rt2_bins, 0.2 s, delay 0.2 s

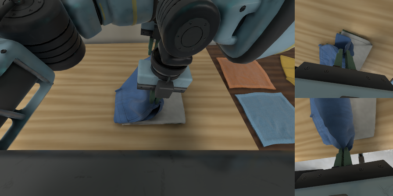R 371 -20 969, 0 14 -99, 1 -99 -14, 4. L 602 -20 964, -1 15 -99, 1 -99 -15, 10. Base. Head 0 58. Camera 198 0 1250, 53 0 -85, 0 -100 0

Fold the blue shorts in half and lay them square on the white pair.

0 128 128 128 128 128 128 255 128 128 128 128 128 128 242 128 128 128 128 128
